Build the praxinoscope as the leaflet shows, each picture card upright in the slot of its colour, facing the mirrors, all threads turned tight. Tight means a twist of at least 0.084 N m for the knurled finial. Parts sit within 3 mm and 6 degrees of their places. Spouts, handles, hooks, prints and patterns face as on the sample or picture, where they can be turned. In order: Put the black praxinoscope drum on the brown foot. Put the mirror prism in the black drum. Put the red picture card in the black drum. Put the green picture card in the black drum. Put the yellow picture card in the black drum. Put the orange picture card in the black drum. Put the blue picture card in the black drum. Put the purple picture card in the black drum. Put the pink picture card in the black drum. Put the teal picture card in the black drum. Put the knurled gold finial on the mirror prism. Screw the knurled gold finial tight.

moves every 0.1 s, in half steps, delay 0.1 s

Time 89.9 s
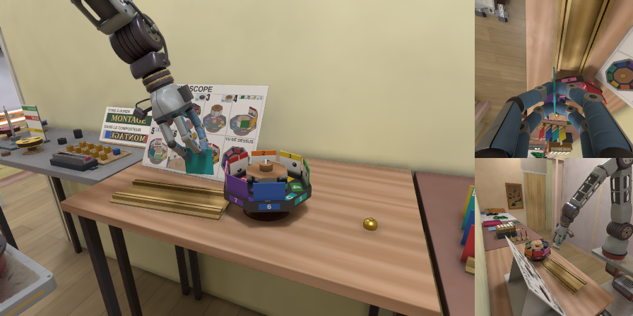C522 R477549394536593494515501599000t519495646i518508646m482508646r482494646e403427350

R601478476500448504500
R601490476501448503500
R601498476500448500500
R601504476501448498500
R601506476502448497500
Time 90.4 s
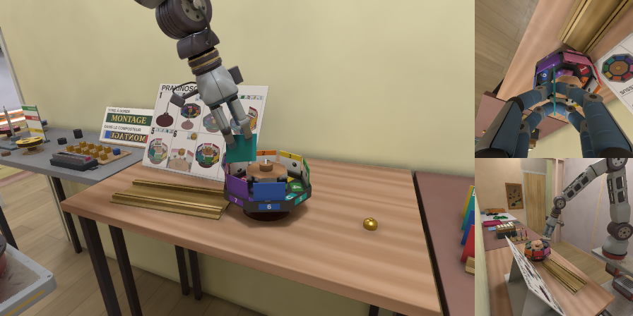C522 R503545388532594510471500596000t519495646i518508646m482508646r482494646e417430348

R599512478501448494500
R595520478502450492500
R579524482502458492500
R549518488501474494500
R521508496500486496500
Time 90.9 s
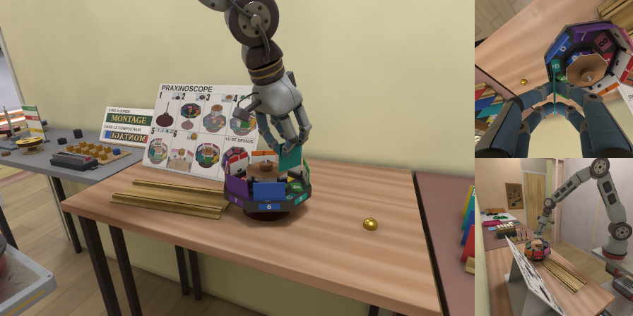C522 R526549384529592525435499576000t519495646i518508646m482508646r482494646e434437347

R505504499
hold
hold
hold
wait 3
R502514501499498502500
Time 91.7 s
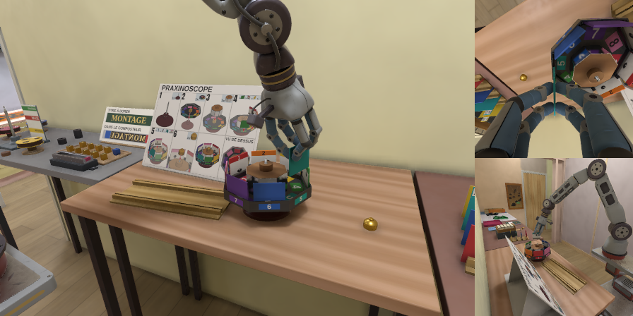C522 R527550383529592526432500574000t519495646i518508646m482508646r482494646e435438346

R502528501
R502542501499498502500
R500548500
R500548500
R500540500
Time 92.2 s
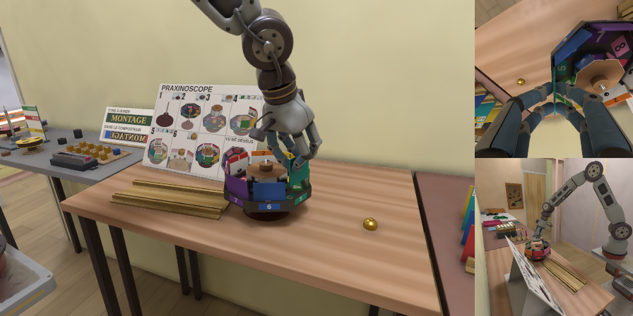C522 R528558384528593526431500573000t519495646i518508646m482508646r482494646e439440348

R501534498502500501500
R502528497t500509496i500486494m500486494r500513494
R502522497502500501500t500503499i500495498m500495498r500505498
R502516501503500502500t500499500i500501500m500501500r500499500
R499512502
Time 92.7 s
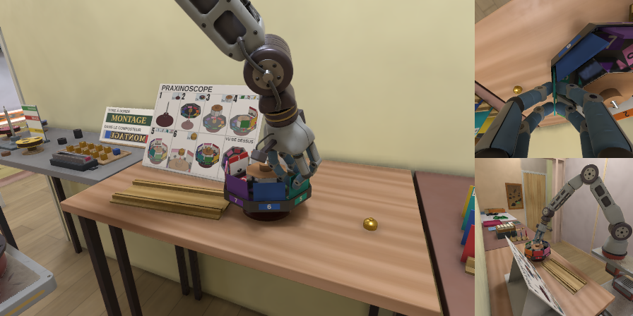C522 R528567383527592527431499573000t519494646i518509646m482508646r482493646e444444348

R500508500
Rt500499500i500501500m500500499r500499500
Rt500497500i500503500m500503500r500497500
Rt500493500i500506500m500506500r500493500
hold
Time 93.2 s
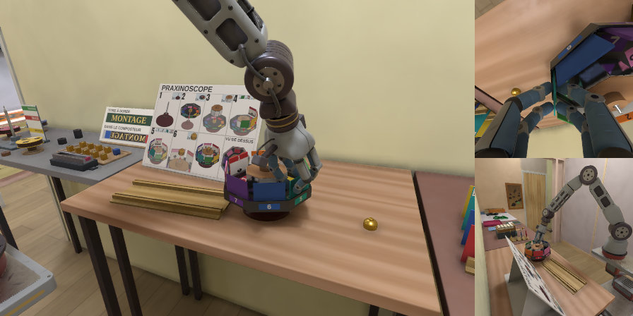C522 R528568383526592528431497573005t519491646i518512646m482511646r482491646e445445348

Ri500503500m500503500
R500496500t500498500r500497500
R500488500t500495500i500504500m500504500r500495500
R500474500t500492500i500507500m500508500r500492500
R502452501t500490500i500510500m500510500r500490500
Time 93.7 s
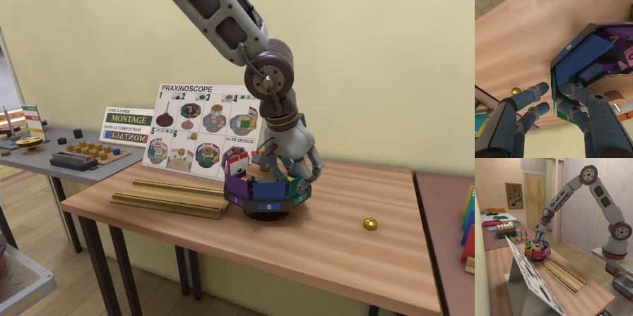C522 R528566383526592528431497573019t519483646i518517646m482517646r482483646e444444348

R509440501496498502500t500492500i500508500m500509500r500492500
R533450499492496505500
R562474498487494511500
R595498494481492516500
R614516494476490521500r500499500
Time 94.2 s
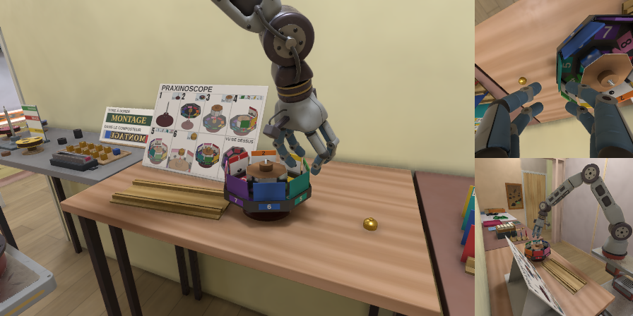C522 R534556383522595524429498571037t519473646i518526646m482527646r482474646e444444348

R612534493477490519500
R602544494479490515500
R592552495482492515500
R581566497483492513500
R562572498488494509500
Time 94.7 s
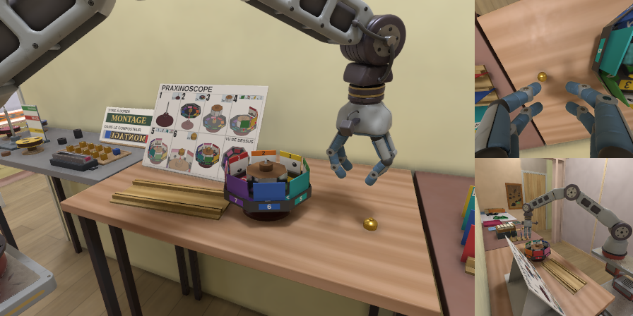C522 R563566381503600505423499564037t519473646i518526646m482527646r482473646e475482356

R535574500
R514562499497500501500
R504540500
R502522501
R500506500
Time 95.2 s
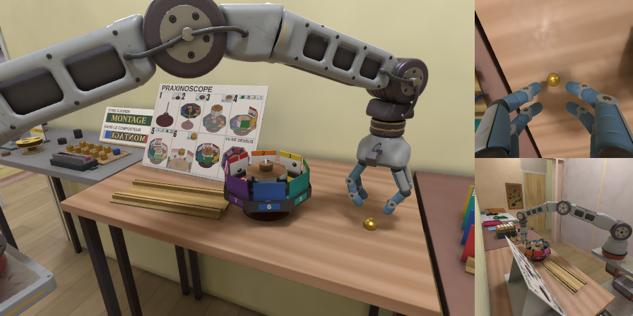C522 R569581380499600499422499563037t519473646i518526646m482527646r482473646e481496358

hold
hold
hold
hold
R500510500
R502520501
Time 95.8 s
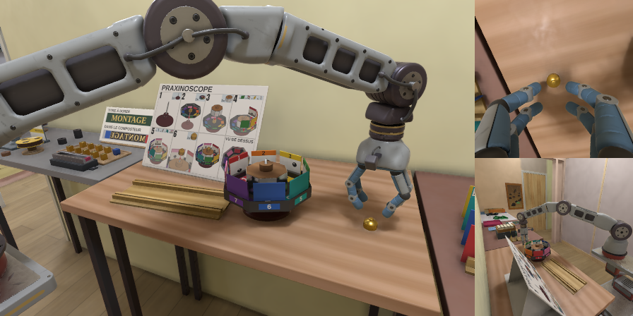C522 R569583380499600500422500563037t519473646i518526646m482527646r482473646e481496358

R502530501
R500530500501498498500
R500530500
R500522500t500501500i500499500m500499500r500501500
R502514501t500505500i500496500m500496500r500505500
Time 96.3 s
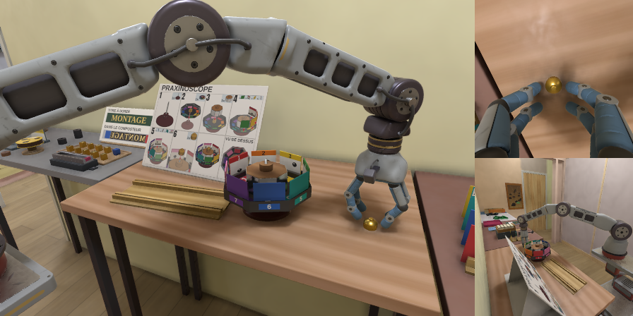C522 R569589380500600500422500562037t519473646i518526646m482527646r482473646e482499358

R500506500t500508500i500492500m500492500r500508500
Ri500494500m500490500r500510500
Rt500503499i500495499m500495499r500505499
Rt500507497i500488496m500490496r500510496
Rt500512495i500481493m500485494r500515493
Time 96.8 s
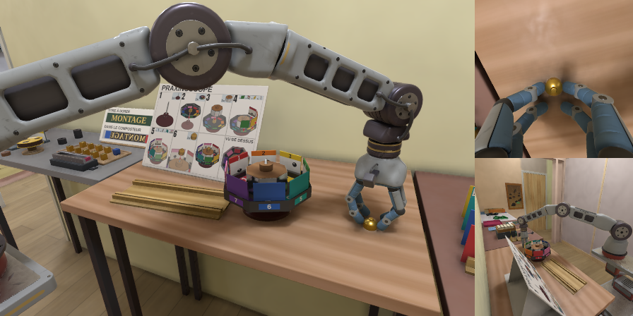C522 R569591380500600500422500562024t519480646i518520646m482516645r482484645e482500358

Rt500512496r500514494
Rt500514496i500481493m500491497r500510497
R500498500
R500488500
R499474502i500481493m500495498
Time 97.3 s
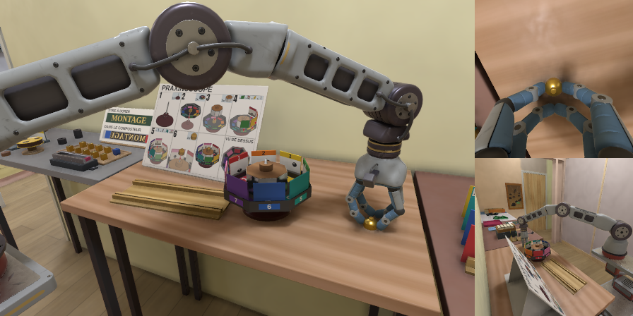C522 R569591380500600500422500562022t519481646i518519646m482507642r482495642e482500358

R493448503500498500500
R484426507500494500500
R459410517500484500500
R432408531499474502500
R406406544499464502500
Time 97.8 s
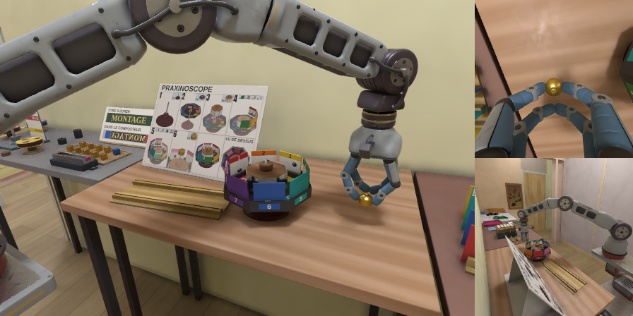C522 R561572384500600500415500553022t519481646i518519646m482507642r482495642e474482359

R390410551500456500500
R381422554500452500500
R381442554499454502500
R384470554501454503500
R385490552501454503500
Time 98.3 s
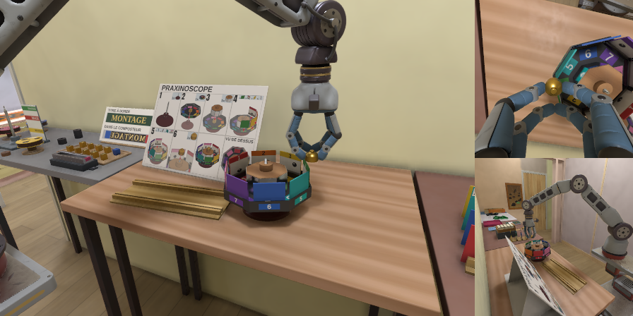C522 R531554398500600500401500515022t519481646i518519646m482507642r482495642e452454362

R398504546499458502500
R414508539500466500500
R443508524500478500500
R470506515501488503500
R491502507
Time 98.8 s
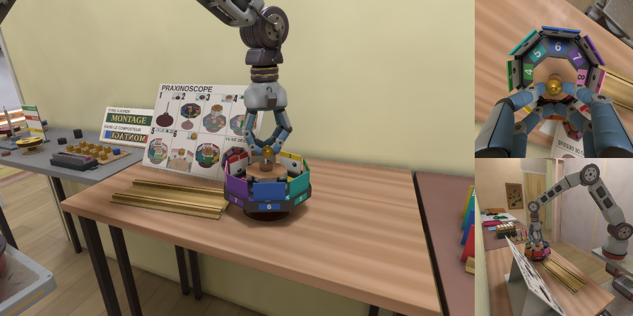C522 R512556406500600500401500489022t519481646i518519646m482507642r482495642e441447365

hold
hold
R501500498
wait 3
R500502500498500499500
R502506501
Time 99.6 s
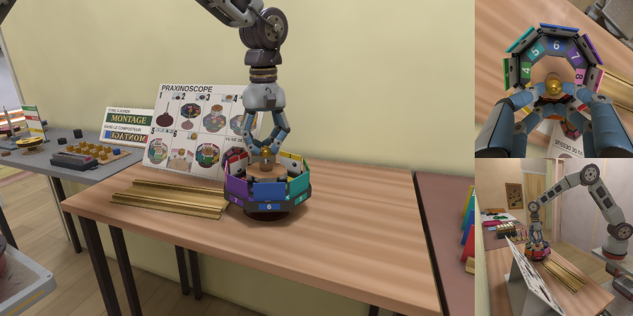C522 R512556406499600500401499489022t519481646i518519646m482507642r482495642e441447365

R501510503499500497500
R502508501
R500506500
R500508500
R500510500
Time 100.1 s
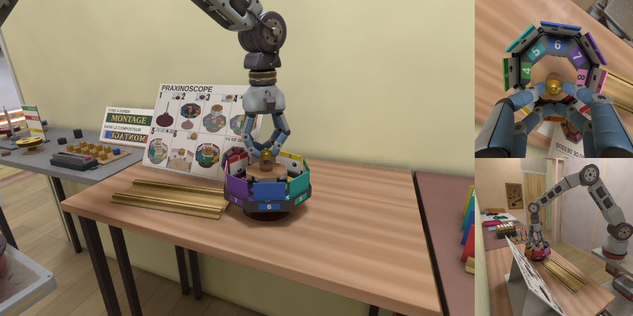C522 R512558406500600500401500489022t519481646i518519646m482507642r482495642e441447366

R500508500
R500506500
R500504500
R500504500
R500506500
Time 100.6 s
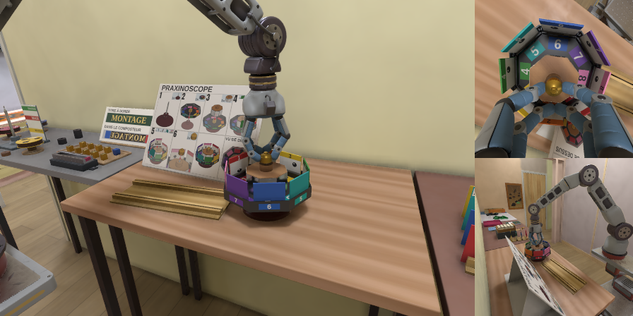C522 R512560406500600500401500489021t519482646i518519646m482507642r482495642e442448366

hold
R500500500
hold
R500500500
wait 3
R502500501500524500500
R507500500500552500500
R513500498500584500500
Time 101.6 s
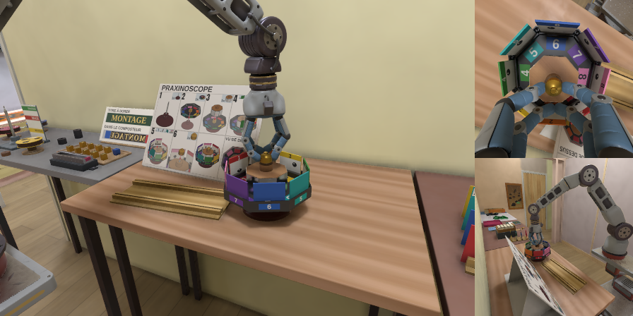C522 R513560406500600500400500506021t519481646i518519646m482507642r482495642e443448366

R516500496500608500500
R517500491500620500500
R514500488500622500500
R511500486501622498500
R508500484503622499500
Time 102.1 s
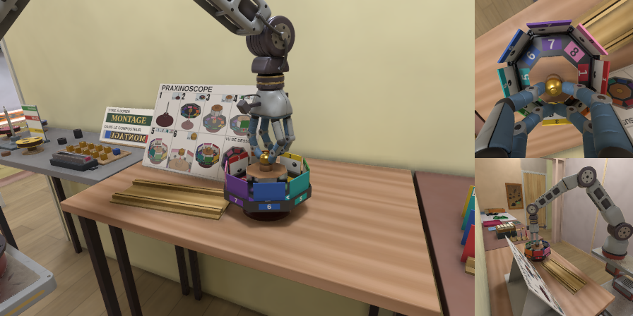C522 R517560404500600499444501583021t519481646i518519646m482507642r482495642e445450366

R504500481503622499500
R500500481500622500500
R494500482500622500500
R491500483500622500500
R488500486503622499500
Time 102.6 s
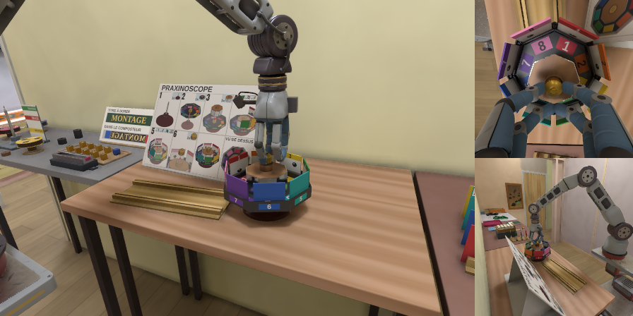C522 R516560399500600499557501582021t518482646i518519646m482507642r482495642e444448363

R486500489503622499500
R485500491500622500500
R481500496500622500500
R481500500500620500500
R482500503503620499500
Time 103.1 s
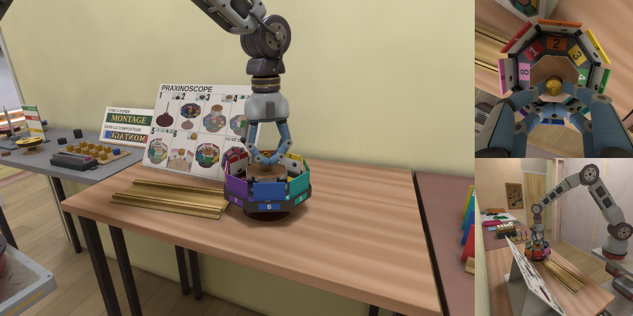C522 R512560397500600499599500487021t518482646i518519646m482507642r482495642e441446362

R484500507503622499500
R484500511500622500500
R487500513500622500500i500482493m500496498r500504498
R490500517500622500500
R494500517500622500500
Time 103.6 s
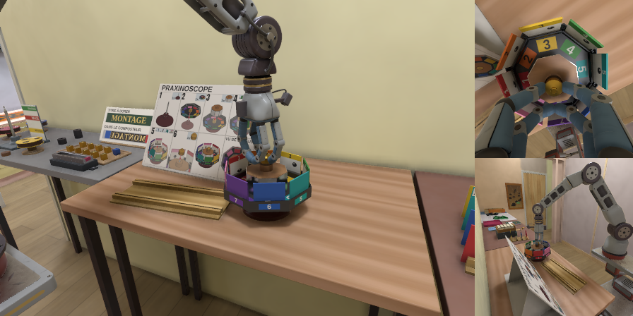C522 R509560400500600499535499406021t519482646i518519646m482507642r482495642e439445363

R499502518500618500500t500509496i500486495m500497499r500503499
R501502514501598498500t500503499i500495499m500499500r500501500
R503500511501572498500t500499500i500501500m500501500r500499500
R501500505500540500500
Ri500501500r500499500
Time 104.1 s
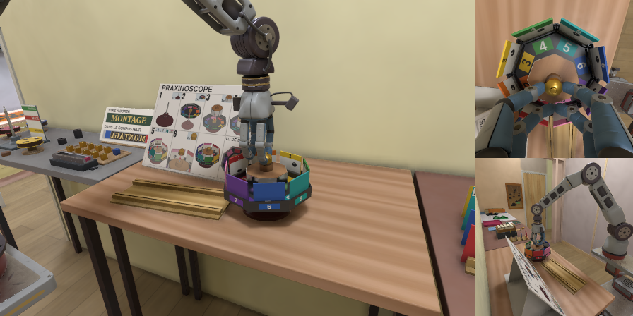C522 R509560404500600499461499408025t519480647i518521646m482508642r482494642e440446365

Rt500499500m500501500r500499500
Rt500497500i500503500m500503500r500497500
Rt500494500i500505500m500510502r500490502
Rm500512503r500486503
Rt500498500i500502500m500511503r500487503
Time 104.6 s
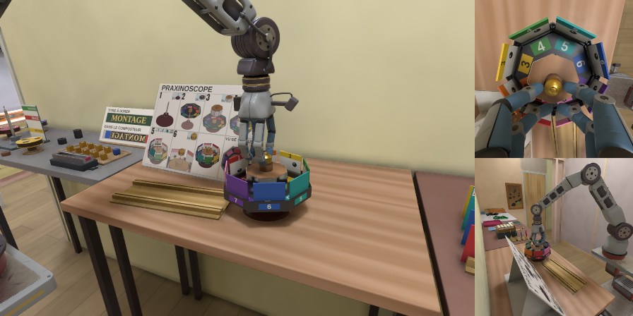C522 R509560404500600499460499408034t519474647i518525647m482516644r482485644e440446365

R502500501m500507503r500491503
Rt500501500m500505502r500495502
Rr500497501
hold
hold
R499500495500476500500
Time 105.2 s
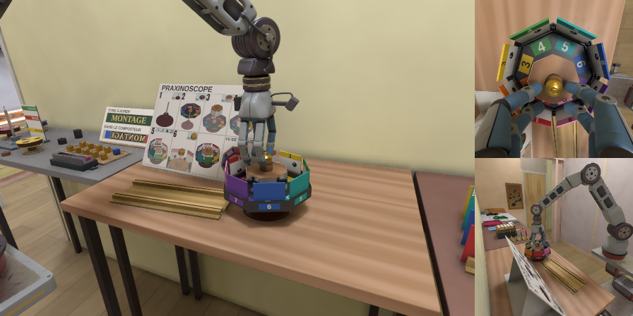C522 R509560404500600499460499408035t519475647i518525647m482524647r482476646e440446365

R498500492500448500500
R498498487500416500500
R500498484500394500500
R504500481500382500500
R507500481499378502500
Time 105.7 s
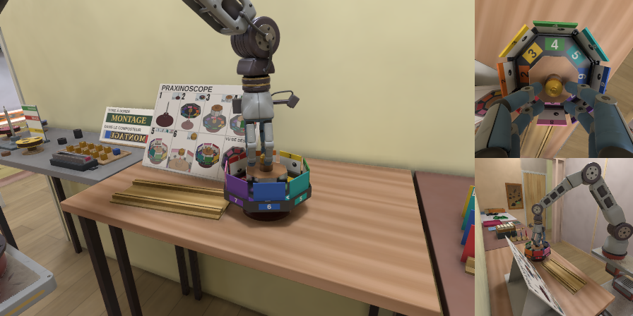C522 R509560401500600499524499403035t519475647i518525647m482524647r482475646e439445363

R510500483499378502500
R514500488500378500500
R516500493500378500500
R518500494498378499500
R520500498498378499500
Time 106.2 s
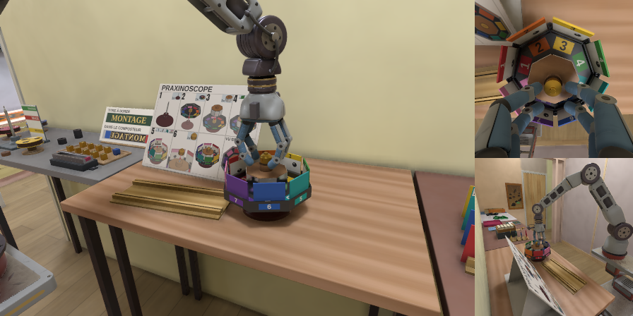C522 R512560397500600500597500476035t519475647i518525647m482524647r482475646e441446362

R520500502500378500500
R517500506499378502500
R515500509497378501500
R512500514498378499500
R510498518500378500500
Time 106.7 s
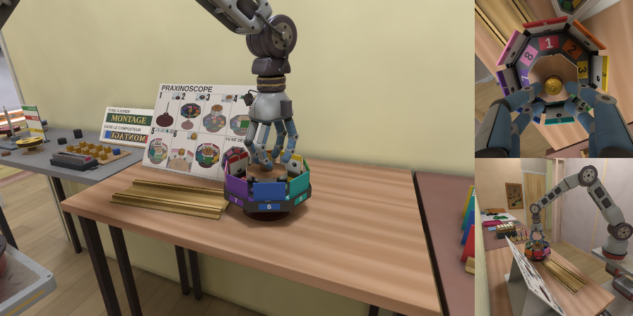C522 R516560398500600499574501568035t519475647i518525647m482524647r482475646e444448363

R506500518500378500500
R503502518499378502500
R499500518500380500500
R494500517500380500500
R490498517498378499500
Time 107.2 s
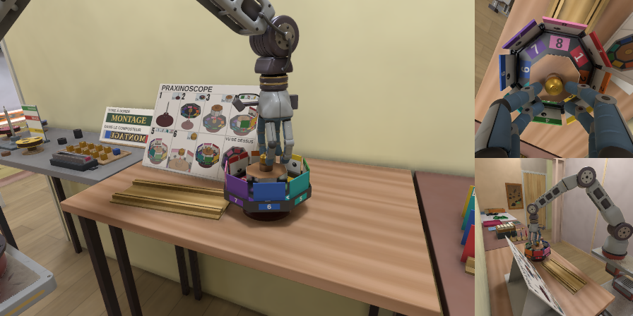C522 R517560403500600500464500593035t519475647i518525647m482524647r482475646e445450365

R486500515498378499500
R485500510499378502500
R484500504499382502500t500502500i500498500m500498500r500501500
R486500503500402500500t500505500i500495500m500495500r500505500
R489498503500428500500t500505500m500495500
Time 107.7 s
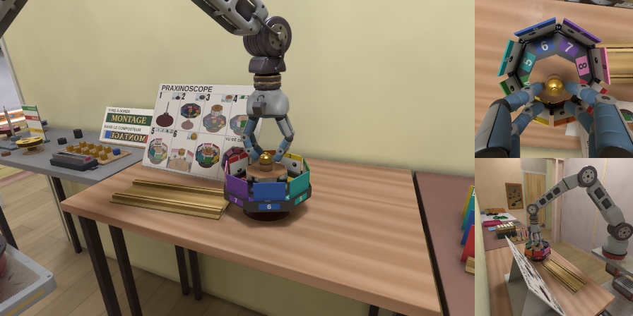C522 R514560406500600499401500513032t519476647i518524647m482524647r482476646e443448366

R495500501500460500500t500505500i500495500m500495500r500505500
Rt500505500i500499500m500496500r500505500
Rt500503498i500494498m500495498r500505498
Rt500508497i500487496m500489496r500511496
R500500500500504500500t500512495i500479492m500483493r500516493
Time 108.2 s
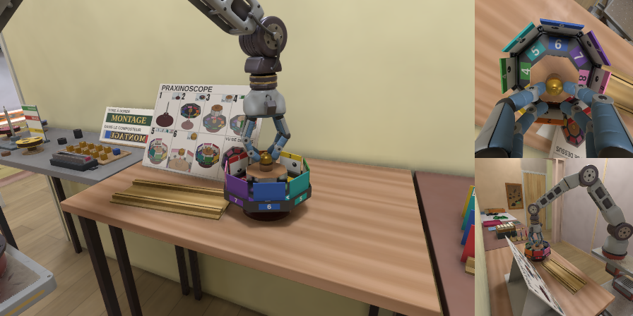C522 R513560406500600500401500489024t519481646i518521647m482516646r482484645e442448366

R504500500500524500500m500486494
R507498500500550500500t500514495i500479492m500490496r500510496
R514498497500584500500
R518498494500608500500t500514495r500507498
R517498491500618500500
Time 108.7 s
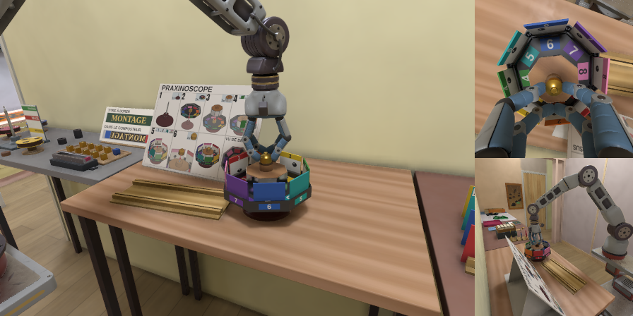C522 R515560406500600500405500533021t518482646i518519646m482506642r482494642e444449366

R514498488500622500500t500513496i500481493m500494498r500505498
R511498486501622498500t500511496i500483494m500496499r500504499
R508498484501622498500t500510496i500485495m500498499r500502499
R504498481500622500500t500508497i500487496m500500499r500499500
R501500482500622500500t500507498i500490497m500502501r500498501
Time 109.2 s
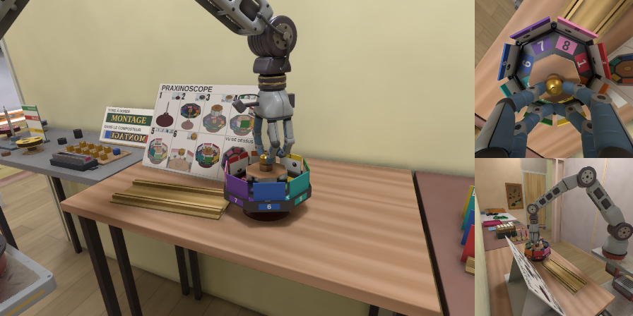C522 R517560402500600499485501599021t519482647i518519646m482506643r482493643e445449365

R497500482500622500500m500502501r500497501
R493500484503622499500r500498501
R490500485503622499500t500507497i500491497
R487500487500622500500m500501500r500499500
R484500492500622500500i500492498m500502501
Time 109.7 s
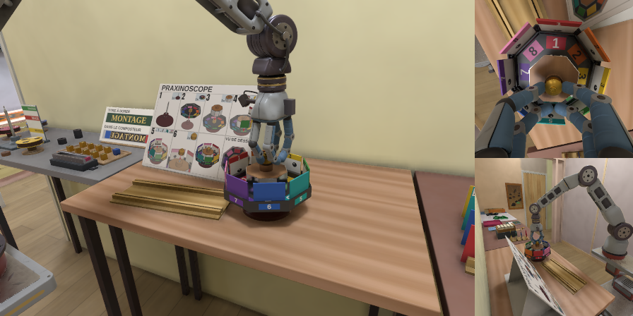C522 R516560398500600500574500568022t519481647i518519646m482508644r482491644e444448363

R483500497500622500500t500510497i500490497m500499499r500502499
R482500499501622498500t500513495i500485494m500493497r500507497
R484500504501622498500t500514495i500484494m500492497r500507497
R484500507501622498500
R487498511502622501500t500513496i500486495m500496499r500504499
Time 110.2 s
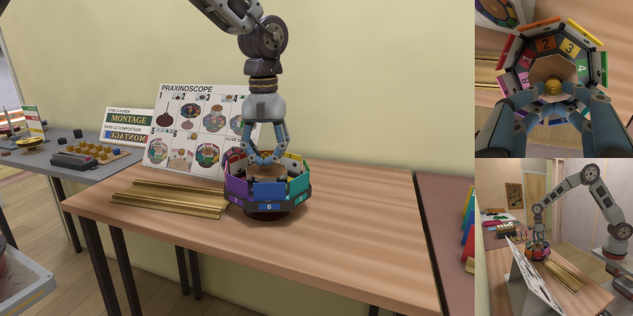C522 R511560398500600499594499466021t519481647i518518646m482506642r482493642e441445362

R489500514503622499500t500512496i500487495m500497499r500503499
R492500516501622498500t500511496i500488496m500498499r500502499
R496500519500622500500t500510497i500489497m500500499r500501500
R500500519500618500500t500507498i500492498m500501500r500499500
R502500515500598500500t500502499i500497499m500499500r500501500
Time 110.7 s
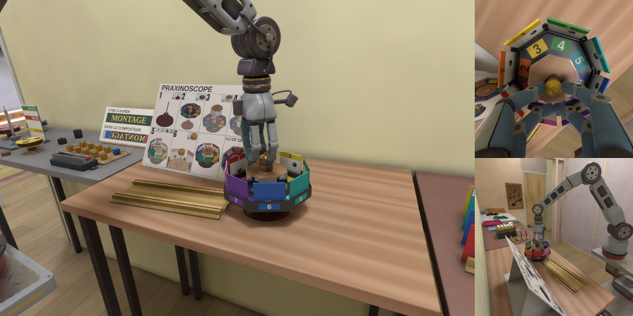C522 R509560402500600499503499400022t518481647i518519647m482507643r482493643e440445364

R503500511500572500500t500499500i500500499m500499500r500500499
R503500507500540500500m500499500r500499500
Rt500499500i500500499m500501500
Rt500499500i500501500r500499500
Rt500497500i500502500m500504500r500497500
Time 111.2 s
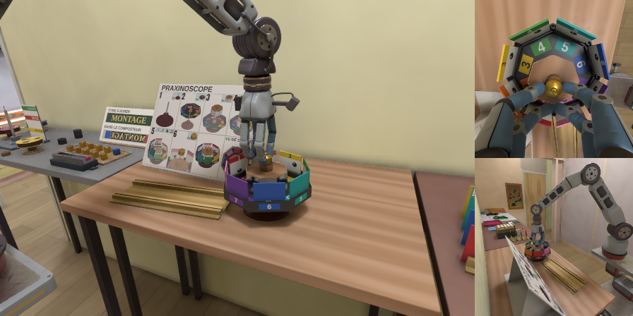C522 R509560404500600499460499408026t518479647i518521646m482507643r482491643e440446365

Rt500494500i500506500m500511502r500489502
Rt500496500m500514503r500487503
R499500497500490500500t500499500i500503500m500512503r500489503
R499500495500466500500i500499500m500508502r500493502
R497500489500436500500i500499500m500505501r500496501
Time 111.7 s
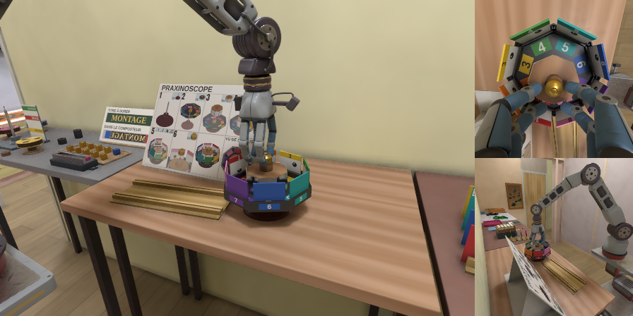C522 R509560403500600499465499406036t518475647i518526647m482521646r482478646e440446365

R497500486500406500500
R500498484500388500500
R506500483500380500500r500499500
R509500482500378500500
R512500484497378501500
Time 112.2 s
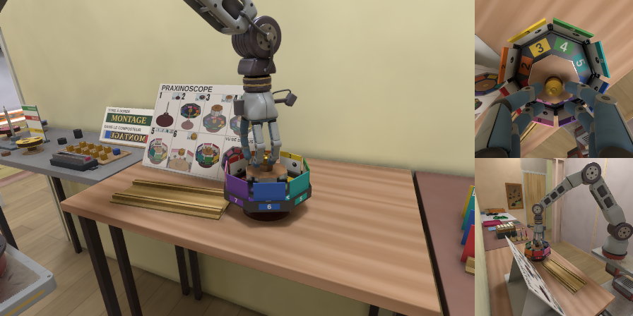C522 R509560400500600500542500409034t518475647i518525647m482525647r482476647e440445363

R513500489497378501500
R516502493500378500500
R519500495500378500500
R519500500500378500500
R519500504500378500500
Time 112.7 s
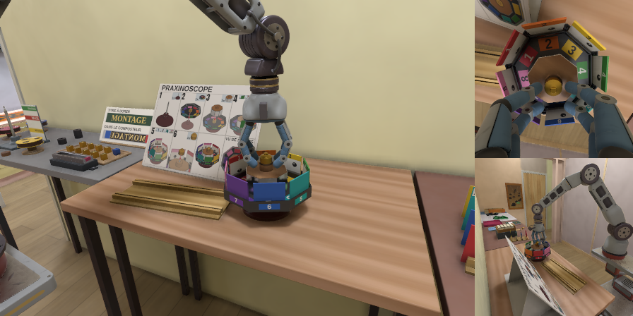C522 R513560397500600499600500507034t518475647i518525647m482525647r482475647e442446362

R516500508500378500500
R514500511498378499500
R510500515497378501500
R509500517497378501500
R505500519500378500500
